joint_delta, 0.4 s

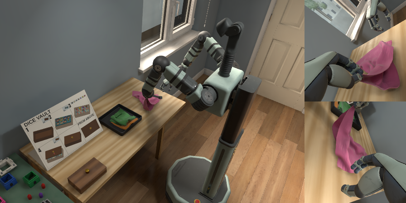R joints 120 17 5 109 -23 8 -63, 487 -136 68, 2 6 -100, 66 75 6, 39, tips 12 14 104, 20 65 105, 5 65 105, -8 34 56. L joints 126 10 -3 114 -40 16 -61, 504 107 126, 17 -18 -97, -64 72 -25, 0, tips 13 -37 102, 19 -45 105, 6 -44 104, -9 -36 47. Torso joints 736. Base. Camera -263 1276 1194, 41 -67 -62, -82 -57 8

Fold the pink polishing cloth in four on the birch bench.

R485485519509521552535501t500500500i500500500m500500500r500500500 Lt501490496i499505498m500506497r500500500
